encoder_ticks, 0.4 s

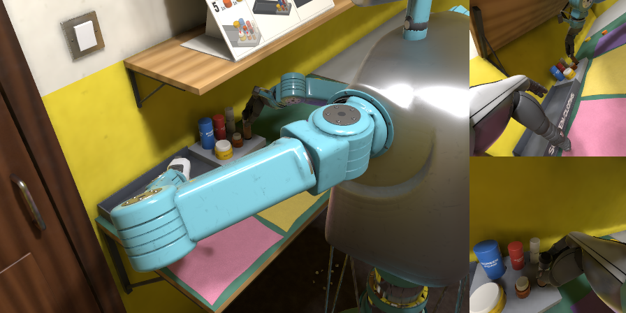R joints 36 19 -47 105 -7 -83 104, 560 -102 98, 42 39 -82, 71 -70 3, 16, tips 15 30 124, 21 61 126, 4 62 125. L joints 98 75 -125 117 15 -3 61, 459 244 117, 27 -26 -93, -68 63 -37, 96, tips 15 12 123, 21 -106 124, 4 -106 125. Torso joints 336. Base. Camera -217 738 813, 57 -57 -60, -75 -66 -9
2457,2260,1517,3243,1973,1101,3230,16,15,30,124,21,61,126,4,62,125,3166,2896,624,3378,2222,2011,2738,96,15,12,123,21,-106,124,4,-106,125,336,0,0,2048

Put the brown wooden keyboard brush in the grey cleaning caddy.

2454,2261,1517,3239,1971,1109,3232,2,17,44,121,20,51,123,4,59,124,3165,2896,624,3378,2222,2011,2738,96,15,12,123,21,-106,124,4,-106,125,336,0,0,2048
